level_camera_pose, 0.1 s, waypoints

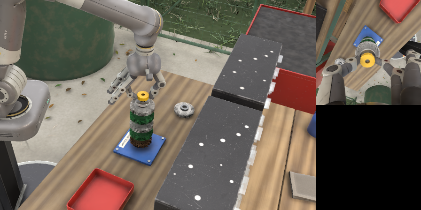R -4 748 956, 0 100 0, -99 0 -17, 35, tips 0 -33 175, 30 109 169, 0 26 177, -30 109 169. Camera 1012, 4 64 77, 100 -7 0
R499687489500600500401500483035t500500500i500500500m500500500r500500500

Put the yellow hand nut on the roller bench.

R499687489500600500415500447020t500525491i500494503m500462482r500494503
